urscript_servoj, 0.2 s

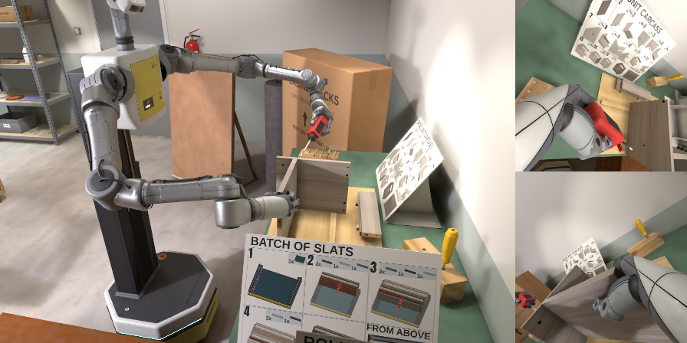R joints 25 52 -17 81 119 -43 12, 704 -326 924, 5 95 -31, 100 -5 0, 9, tips 17 39 134, 26 64 135, 6 64 136, -10 65 131. L joints 65 49 -60 65 117 -58 61, 774 182 966, -27 -90 -33, -71 -5 70, 35, tips 14 -24 134, 22 -76 136, 5 -76 135, -12 -69 131. Torso joints 858. Base. Camera 846 -1299 1509, -20 87 -45, 98 21 -3
servoj([0.4348, 0.9104, -0.2896, 1.4076, 2.0814, -0.7508, 0.2074]) # right
rq_move(232) # right
set_thumb([0.017, 0.039, 0.134]) # right
set_index([0.026, 0.064, 0.135]) # right
set_middle([0.006, 0.064, 0.136]) # right
set_ring([-0.010, 0.065, 0.131]) # right
servoj([1.1415, 0.8486, -1.0432, 1.1273, 2.0498, -1.0104, 1.0695]) # left
rq_move(169) # left
set_thumb([0.014, -0.024, 0.134]) # left
set_index([0.022, -0.076, 0.136]) # left
set_middle([0.005, -0.076, 0.135]) # left
set_ring([-0.012, -0.069, 0.131]) # left
set_torso([0.858])
set_base([0.000, 0.000, 0.0000])

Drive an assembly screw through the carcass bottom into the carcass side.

servoj([0.4343, 0.9103, -0.2900, 1.4060, 2.0821, -0.7527, 0.2086]) # right
rq_move(255) # right
set_thumb([0.023, 0.087, 0.104]) # right
set_index([0.020, 0.036, 0.121]) # right
set_middle([0.006, 0.048, 0.128]) # right
set_ring([-0.011, 0.055, 0.128]) # right
servoj([1.0348, 0.8045, -0.9962, 1.0901, 2.1369, -0.9682, 1.1041]) # left
rq_move(205) # left
set_thumb([0.011, -0.075, 0.110]) # left
set_index([0.022, -0.043, 0.123]) # left
set_middle([0.006, -0.056, 0.126]) # left
set_base([0.000, 0.000, -0.0001])
